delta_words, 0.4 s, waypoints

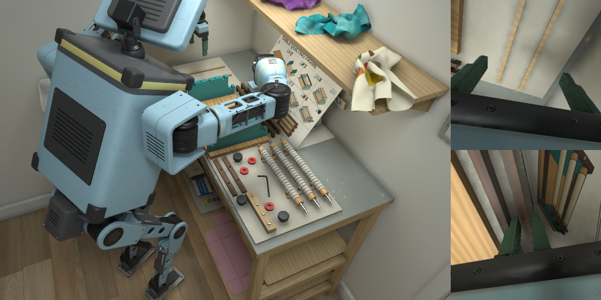R 176 959 1221, 0 100 0, 92 0 40, 17. L -98 821 1456, 0 100 0, -54 0 84, 110. Base. Camera 992, 2 71 70, 100 -3 0

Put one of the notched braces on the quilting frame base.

R down 1 close 17 L right 0 B500500500
